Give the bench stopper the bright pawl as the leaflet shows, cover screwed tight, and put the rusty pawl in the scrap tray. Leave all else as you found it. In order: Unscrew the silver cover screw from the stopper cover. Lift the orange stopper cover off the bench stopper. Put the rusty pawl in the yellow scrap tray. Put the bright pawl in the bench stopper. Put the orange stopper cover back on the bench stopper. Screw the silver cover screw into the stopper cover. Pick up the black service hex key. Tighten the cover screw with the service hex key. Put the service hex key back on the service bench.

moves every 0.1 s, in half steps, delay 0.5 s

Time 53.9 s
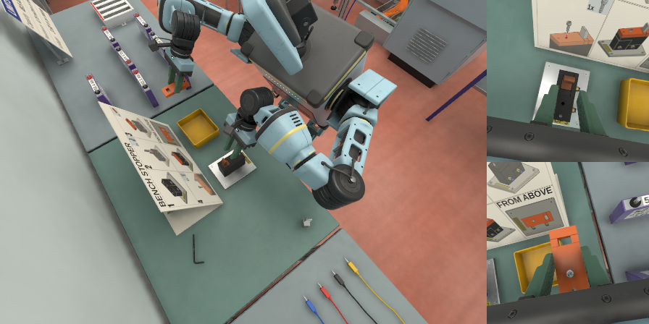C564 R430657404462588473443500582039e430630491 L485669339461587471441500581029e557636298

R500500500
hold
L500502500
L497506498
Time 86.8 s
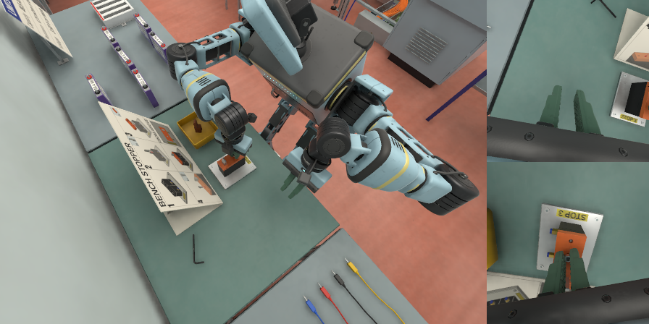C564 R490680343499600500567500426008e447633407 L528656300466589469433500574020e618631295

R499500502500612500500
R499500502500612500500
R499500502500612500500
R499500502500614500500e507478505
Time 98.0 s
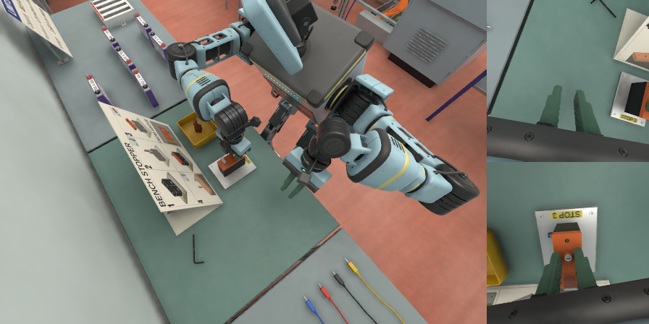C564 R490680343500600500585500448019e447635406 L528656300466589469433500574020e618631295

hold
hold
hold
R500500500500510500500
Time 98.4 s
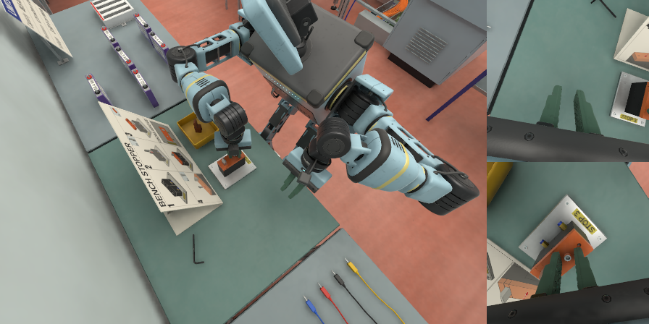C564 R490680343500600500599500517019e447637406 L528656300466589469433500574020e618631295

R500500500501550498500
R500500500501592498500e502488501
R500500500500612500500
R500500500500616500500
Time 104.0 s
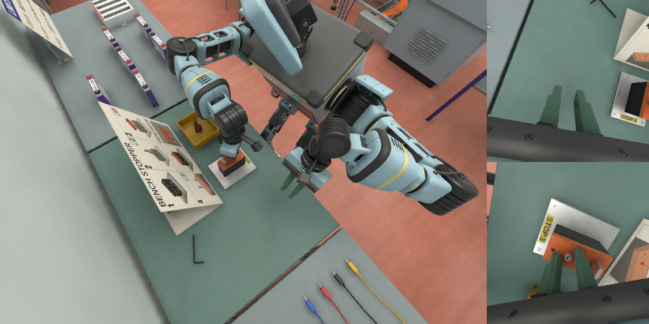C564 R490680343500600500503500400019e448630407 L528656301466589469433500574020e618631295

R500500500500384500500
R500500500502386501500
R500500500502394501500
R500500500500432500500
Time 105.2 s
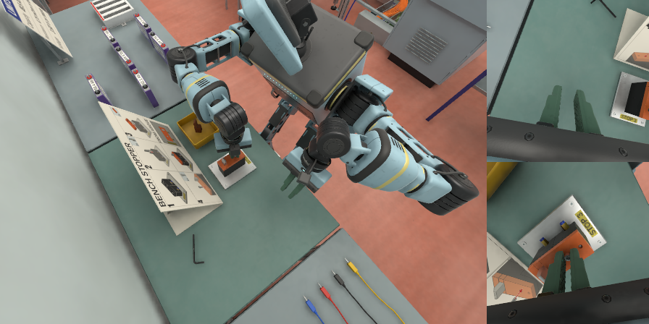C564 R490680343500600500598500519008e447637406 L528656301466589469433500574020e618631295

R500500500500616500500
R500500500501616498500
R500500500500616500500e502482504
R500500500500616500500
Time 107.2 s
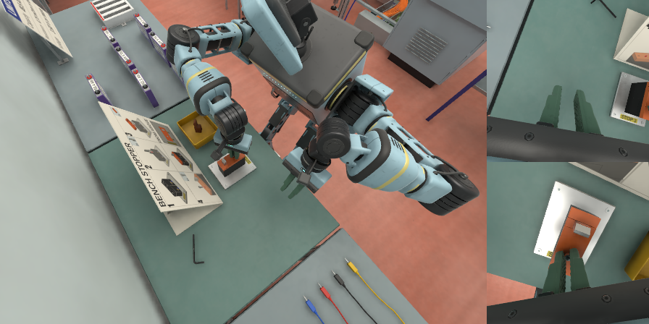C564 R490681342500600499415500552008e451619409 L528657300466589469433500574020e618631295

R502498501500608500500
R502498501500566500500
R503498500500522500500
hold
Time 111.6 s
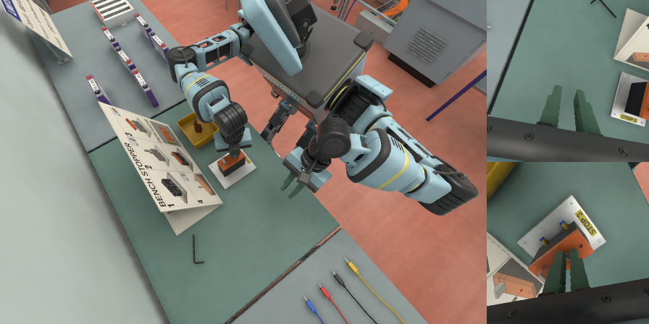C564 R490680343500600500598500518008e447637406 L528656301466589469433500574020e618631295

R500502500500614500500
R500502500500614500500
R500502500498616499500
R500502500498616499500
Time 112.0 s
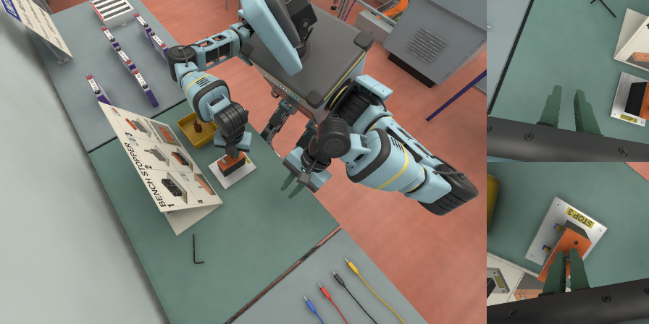C564 R490680343500600500592500461008e447636406 L528656301466589469433500574020e618631295

R500502500500616497500
R499502502501616498500e502480504
R499502502500616500500
R499502502500616500500
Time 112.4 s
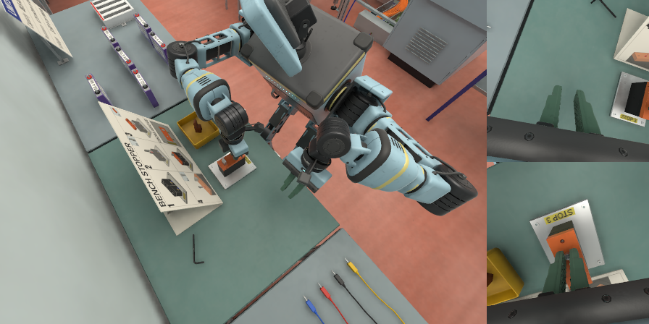C564 R490680343500600500519500402008e447632407 L528656301466589469433500574020e618632295

R499502502500614500500
R499502502500614500500e507478505
R500502503501616498500
R502502501501616498500
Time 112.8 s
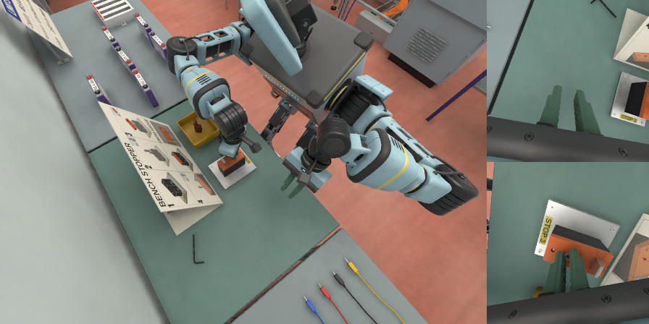C564 R490680343500600500445500416008e448628408 L528656300465589469433500574020e618631295

R502502501500616500500e512470504
R502502501500616500500
R502502501501614498500
R502502501501614498500
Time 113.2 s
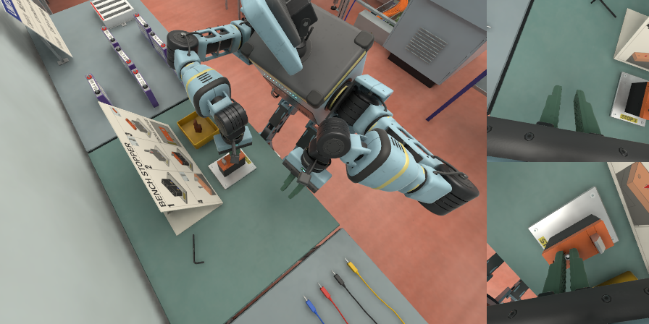C564 R490680342500600500401500489008e449624409 L529657300466589469433500574020e618631295

R502502501501614498500
R502502501500616500500e517470504
R502502501500616500500
R502502501500608500500
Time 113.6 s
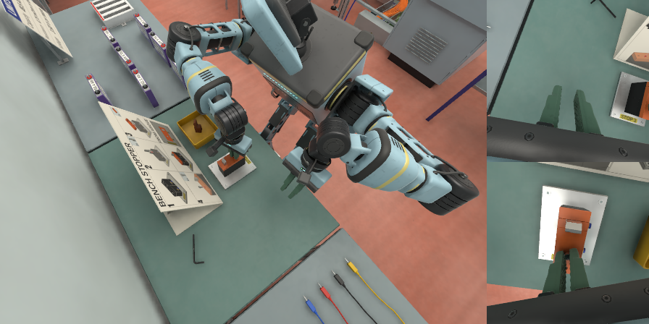C564 R490680343500600500428500569008e451618409 L528656301466589469433500574020e618631295

R502502501500566497500
R502502501501524498500
hold
R502502501500500500500
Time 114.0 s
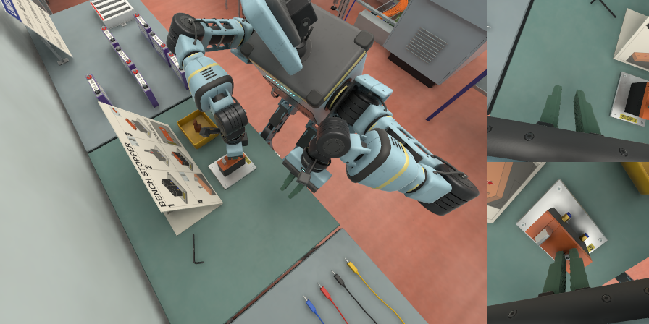C564 R490680343499600500507500600008e455612410 L528656301466589469433500574020e618631295

hold
R502502501500500500512
hold
hold
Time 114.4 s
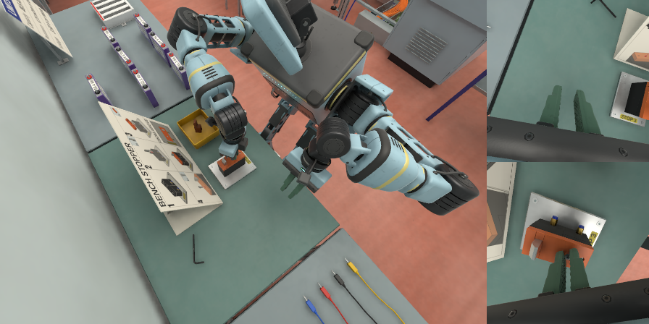C564 R490680343500600500537500593008e456610410 L528656300466589469433500574020e618631295

hold
R498498499 L498500499
R498492499 L490506493500502500500
R500484500498498499500 L477512484501506498500
R501470498495494497500 L461522472501512498500
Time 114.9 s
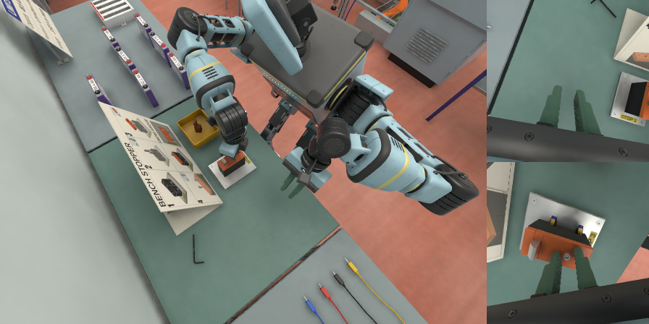C564 R490681343500600500537500593020e456610411 L528656301466589469433500574020e618631295

R503460495489486495500 L444530461501516498500
R509454491480472491500 L433536453501520498500
R514452490469460485500 L426540448500522500500
R519454487458448483500 L422542443500522500500e449512489
R521456483450440484500e447526548 L421540445500522500500e447508492
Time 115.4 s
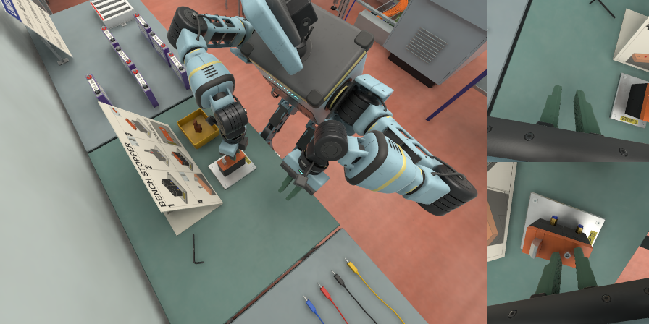C564 R490678343500600499536501593020e455609412 L525658298465589470435500576020e615632294

R524458483445440488500e447534548 L421540445500522503500e444512493
R529456483441442490500e450544543 L422542443500522503500e438516491
R530458482437446495500 L422540443499522502500
R530458482434452500500 L421540445498522503500
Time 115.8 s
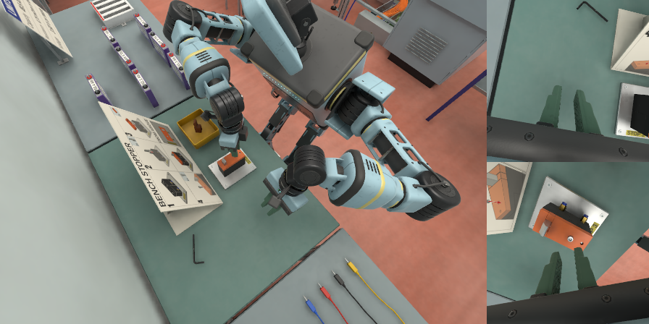C564 R492668341512598482513517598020e448610420 L510667287463590477448500585020e604635291

R528460485437458502500 L421540445499522504500
R522464489443466504500 L424538444499522504500
R516474491458476505500 L429536448498520503500
R508484496472486502500 L436532455498518503500
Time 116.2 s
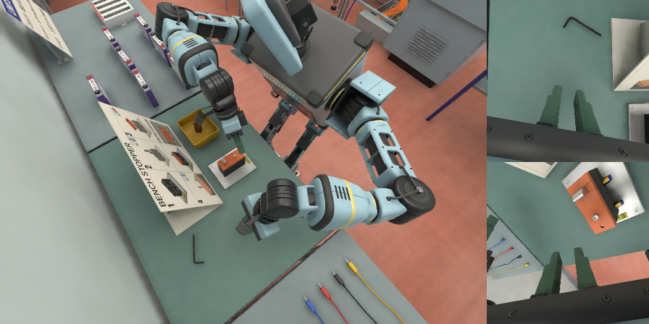C564 R498658337535581453474556579020e437619429 L493676275459590485463499593020e590638290

R504492498 L454522468498514503500
R503498500496498499500 L470514479498508503500
L487504491
hold
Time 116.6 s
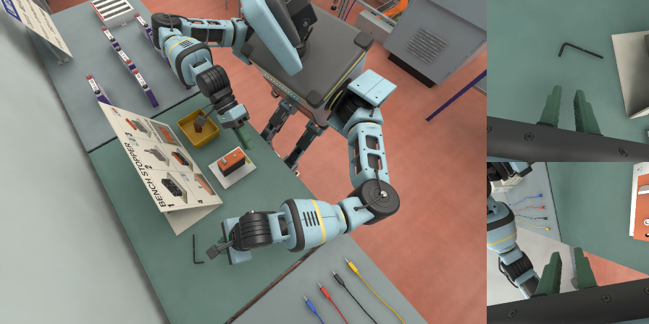C564 R504650334551555434454583533020e431628433 L475686261456589492481499598020e572644291

L498498499
hold
hold
L496506499
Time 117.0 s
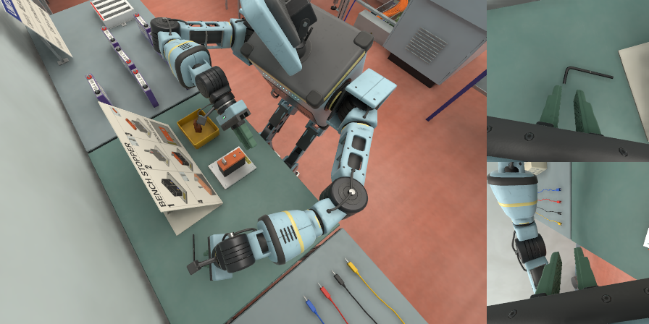C564 R505648334553550432453585526020e431630433 L468690257454589495488499599020e562647294

L492512497
L485522497
L479530495499502502500
L476534496
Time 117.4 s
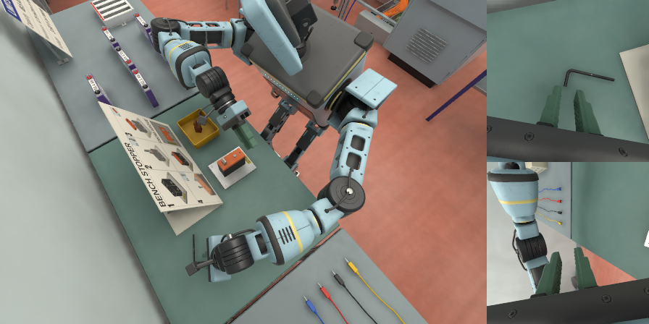C564 R505649334553550432454585526020e431630433 L468690256454589495488500599020e562647294

L479532495
L485526497
L490520498
R500500500 L496512499
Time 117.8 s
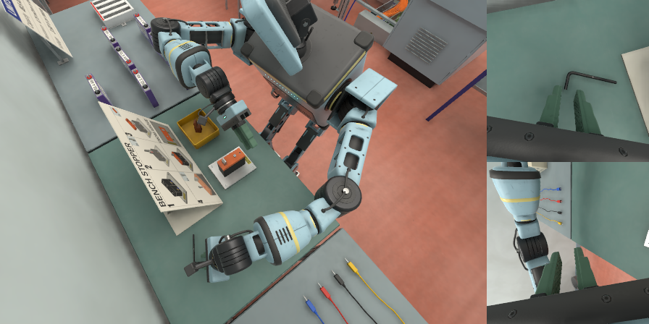C564 R505649334553550432454585526020e431630433 L465694256454588495488500599020e558649296

L499508502
hold
hold
L501502498500500500480
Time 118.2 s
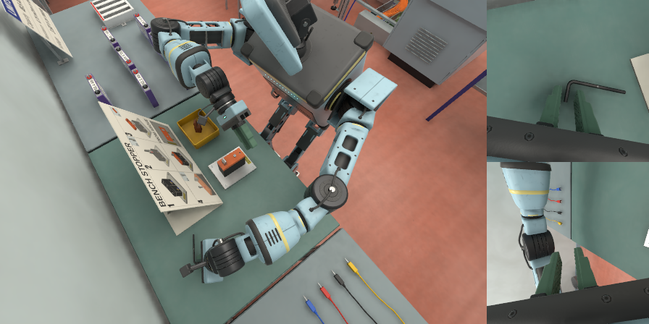C564 R505649334553550432454585526020e431630433 L462700255453588495489500599020e553652298

hold
hold
hold
hold
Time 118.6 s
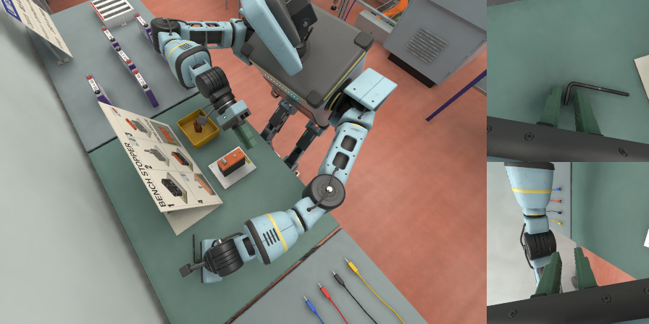C564 R505649334553550432454585526020e431630433 L461701255453588494489500599020e553653298

hold
L499496502
L499486502
L502468504500502500500
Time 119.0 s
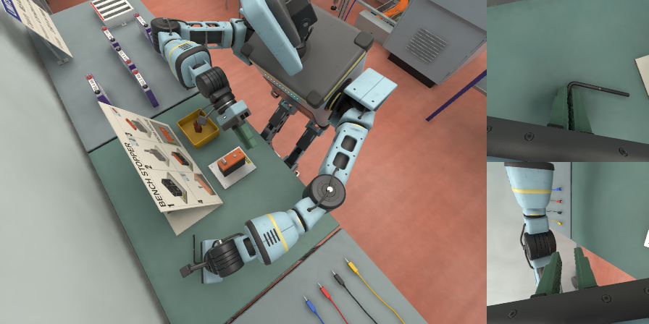C564 R505649334553550432454585526020e431630433 L461701255453588494489500599005e553653298

L506452509502508501500
L515438520502516504500
L524430532504522508500
L533430543506528509500
L540434555506534512500e563480476
L547444562505536513500
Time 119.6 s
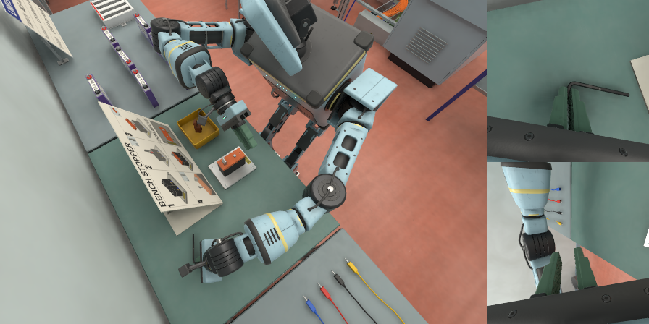C564 R505649334553550432454585526020e431630433 L462697256453588495490500600005e554650298

L552450566507534515500
L554458569506534516500
L554462572505534518500
L556466573506534519500
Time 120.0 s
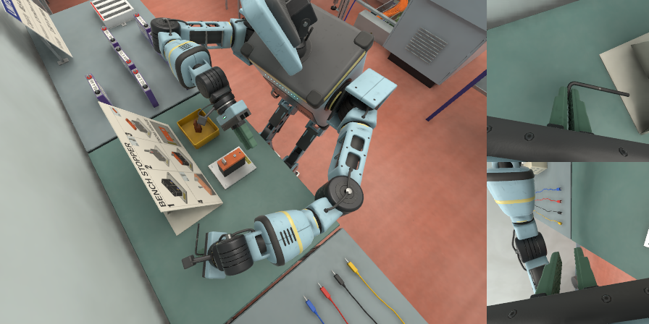C564 R505649334553550432454585526020e431630433 L467682263448585507508497600005e566645293

L558470575505532521500
L559472573504530522500
L557470572504530522500
L556470573504530525500e565512504
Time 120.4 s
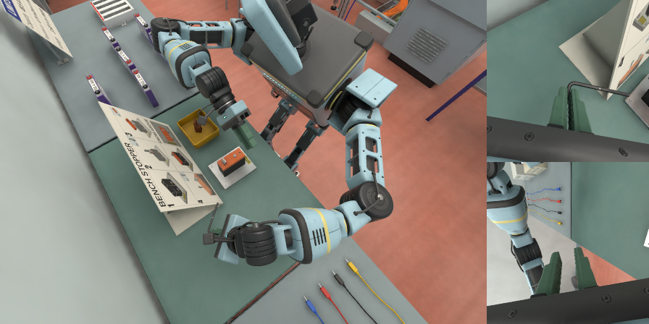C564 R505649334553550432454585526020e431630433 L478671278442578523534497594005e583646289

L557470572503528527500
L552468566503524524500
L545470558502522521500
L533478543503516517500
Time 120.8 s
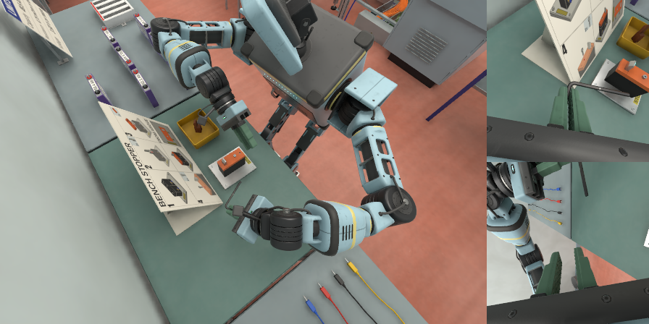C564 R505649334553550432454585526020e431630433 L492663296437567540557503582005e598650289

L522486525502510511500
L511492512501506506500
L502496504500502503500
hold
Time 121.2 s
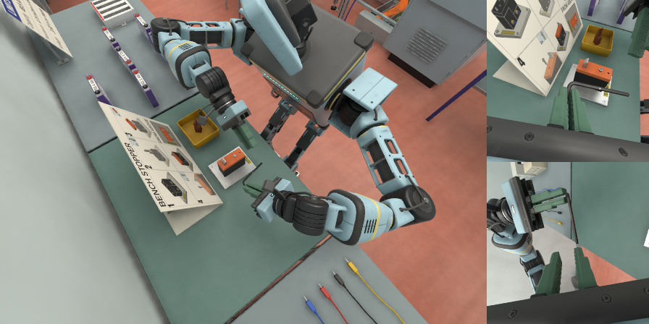C564 R505649334553550432454585526020e431630433 L502657309435556552568513572005e611653291

hold
R505502496
R510506492498500499500
R518514485498502496500
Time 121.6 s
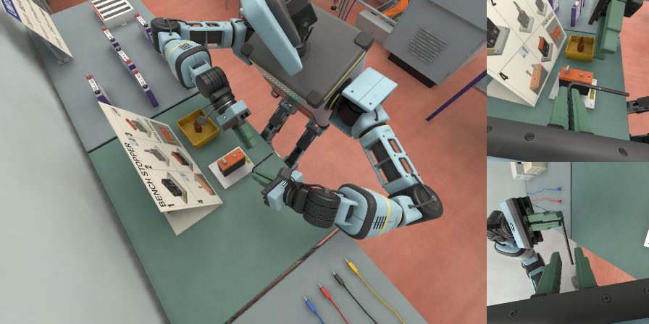C564 R505649334553550432454585526020e431630433 L506654314435550557572518567005e614653292

R525518478496502495500
R528520471
R525522468498500499500
R521520470
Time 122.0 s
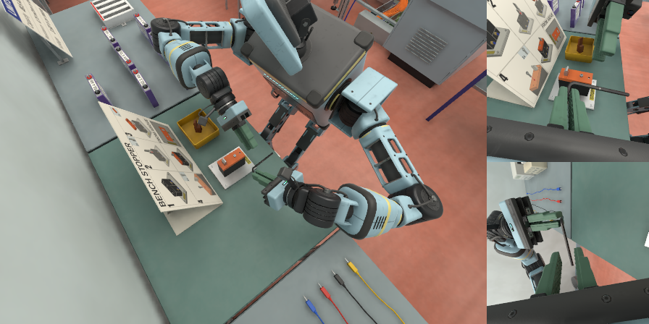C564 R506649333553550432454585526020e431630432 L506654314435550556572518567005e614653292

R516516477
R512508486
R505504493
hold
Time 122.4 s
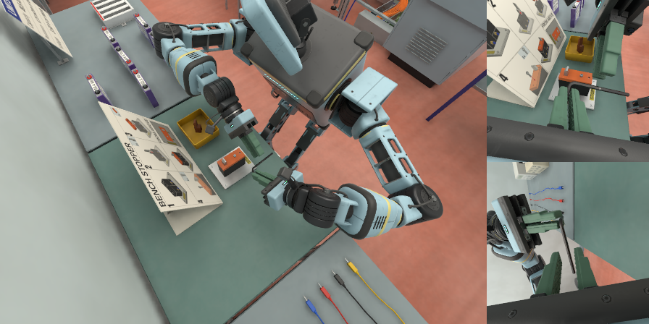C564 R511654327554547430456586525020e434631426 L506655314435550556572518567005e614653292

R500500500
R500500500500500500480e502492501
hold
hold
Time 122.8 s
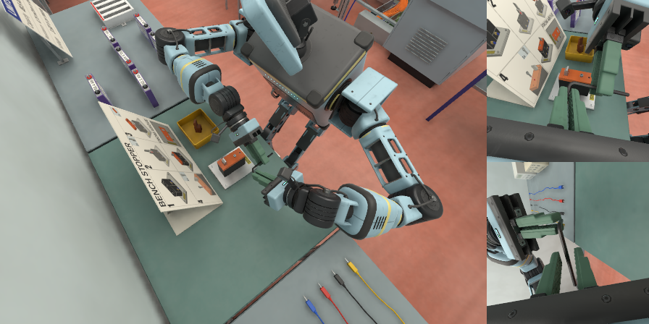C564 R514656324554547430456586525020e436632422 L506654314435550556572518567005e614653292

R500500500
hold
hold
L500500500500500500516
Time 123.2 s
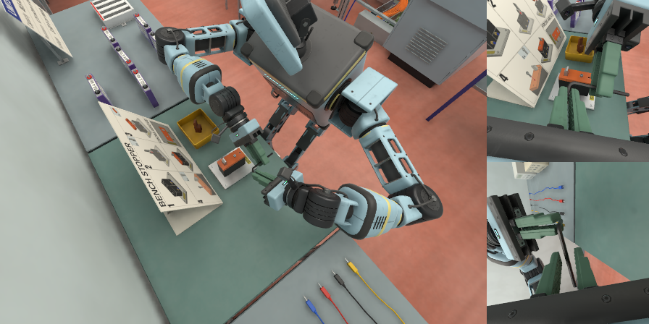C564 R514656324554547430456587525006e436631422 L506654314435550556572518567005e614653292

hold
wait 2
L503498500
L508496496
L518488485
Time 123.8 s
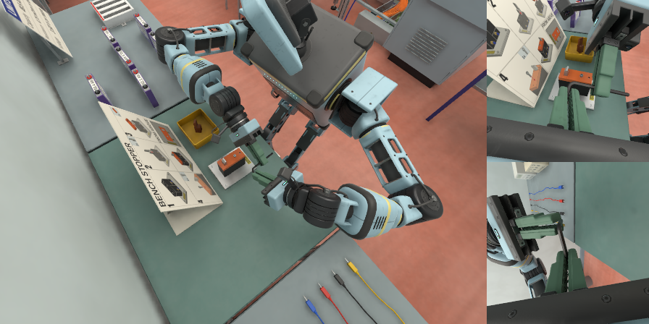C564 R514656324554547430456586525004e436631422 L506654314435550557572517567013e614653292

L528478473
R498502503501498506500 L538468466
R492504511502494514500 L545464460
R481506521506488526500 L541468465
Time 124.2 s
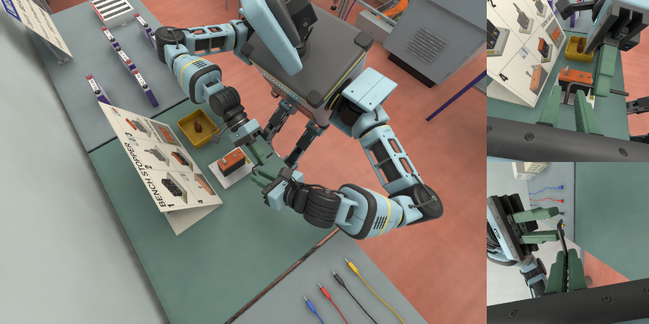C564 R514656324554547430456586525004e436631422 L507654313435550557572518567021e615653292

R469508534512480542500 L530476475
R461508546518472554500 L516488484
R452510554522464562500
R449510559525458562500 L501498498
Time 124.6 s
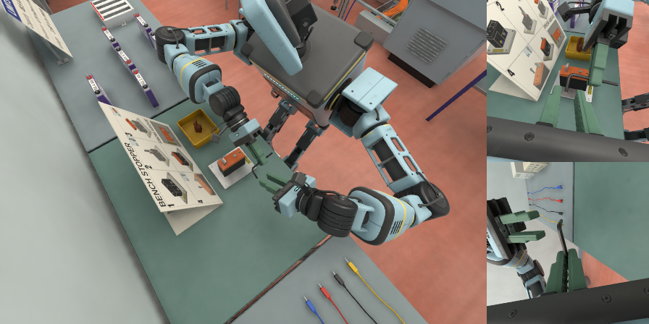C564 R513657325553550432452584524004e436630423 L515648307435550556572517567021e619652293

R446510560529454559500
R446514560531450556500 L500500500
R448520557535448551500
R454528551535452544500
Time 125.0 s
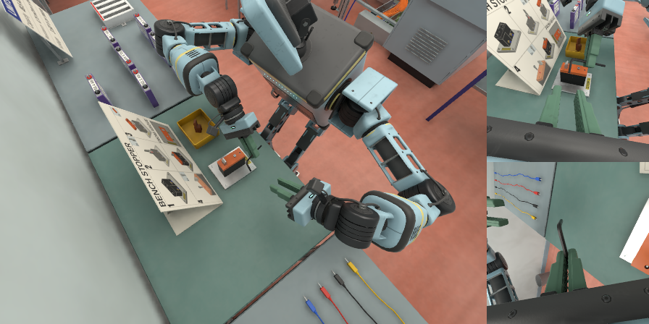C564 R505659334541576449419556519004e437624424 L519645303435550557572517568021e621651294

R462532540531460536500
R473534528523472526500
R484532516514482515500e508500489
R493526507e503504492
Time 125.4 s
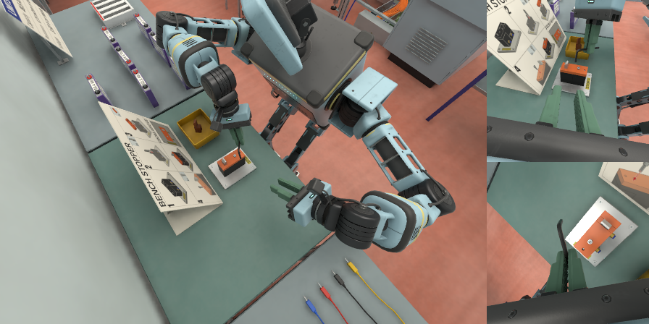C564 R493662347518596479402517492004e441618422 L519644303435550556572517567021e621651294

R499516502502498501500e500504497
R500510500
hold
R500502500500500500500
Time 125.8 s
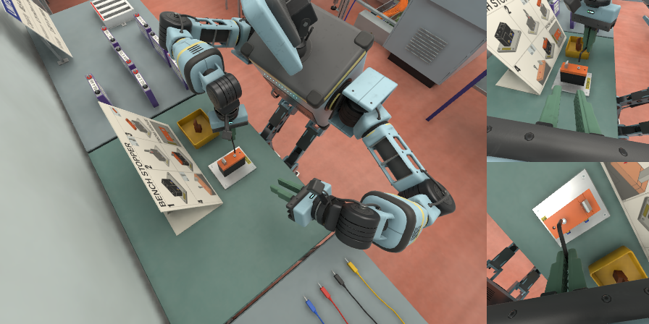C564 R487668353501600499404500471004e444617419 L519645303435550556572517567021e621651294

R500500500
hold
R500502500
R500504500501500498500
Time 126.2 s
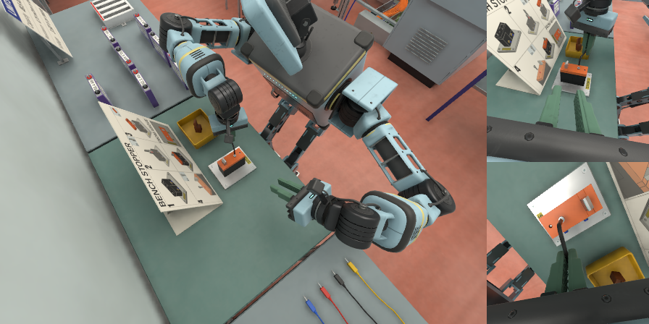C564 R486671354500600499405500470004e444618418 L519644303435550556572517567021e621651294

R500508500
R499512502502500497500
R499512502
R500510500
R500508500500502500500
R502506501500506500500
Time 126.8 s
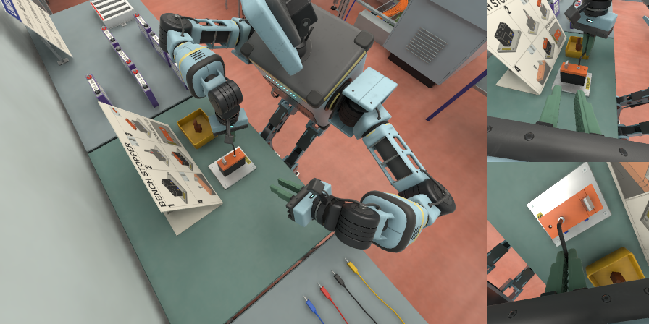C564 R486672354501600500405501470004e444618418 L519645303435550556572517567021e621651294

R504504501500510500500
R504504501500510500500
R504502501500510500500
R502502501500508500500
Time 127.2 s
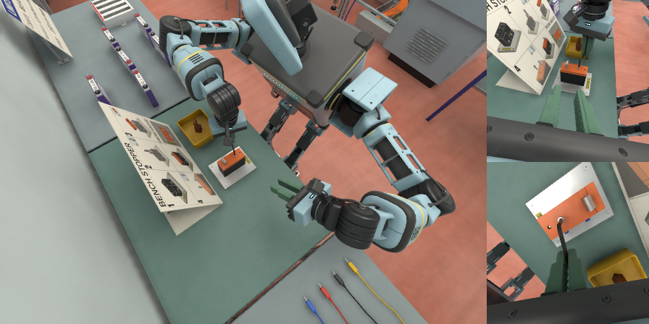C564 R486674354502600501405502470004e443620418 L519645303435550556572517567021e621651294

R502502501
hold
hold
R507502500501516498500
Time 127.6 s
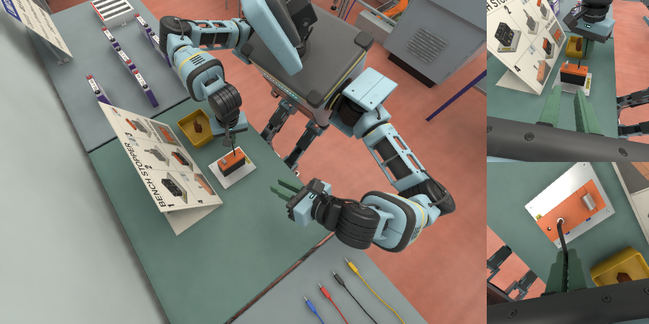C564 R487675354502600501403502476004e443620418 L519644303435550556572517567021e621651294

R513502502501532498500
R516502501502538501500
R517502500502540501500
R518502498500540500500
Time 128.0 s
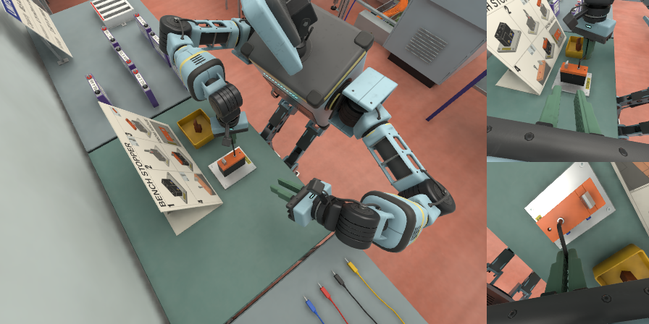C564 R487675354502600500402502479004e443620418 L519644303435550556572517567021e621651294

R517502497498540499500
R518502495498540499500e515480496
R518502495500540500500
R517502493500540500500
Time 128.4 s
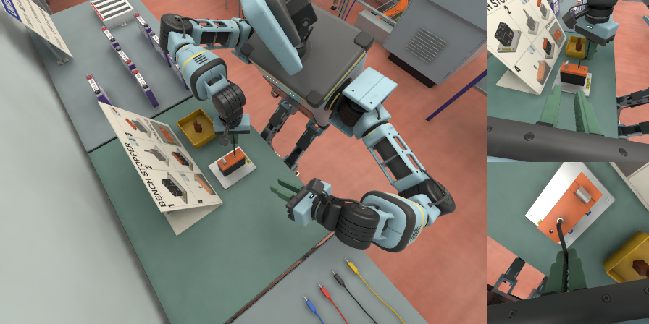C564 R490675354501600500400501508004e445617417 L519644303435550556572517567021e621651294

R517502493500540497500
R517502490500540497500
R517502490498542499500
R516502487498542499500
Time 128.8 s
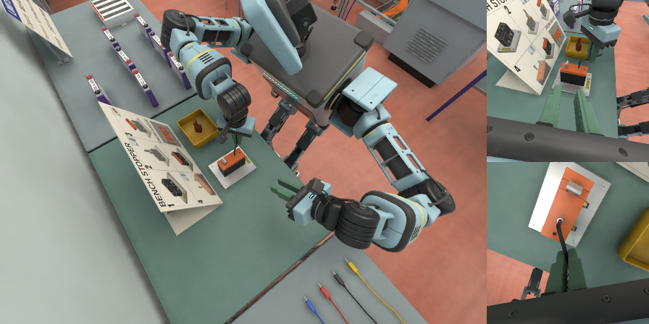C564 R493675354501600500406501533004e448614416 L519644303435550556572517567021e621651294

R516502487498542499500
R515502486498542499500
R513502485498542499500
R514502483498542499500
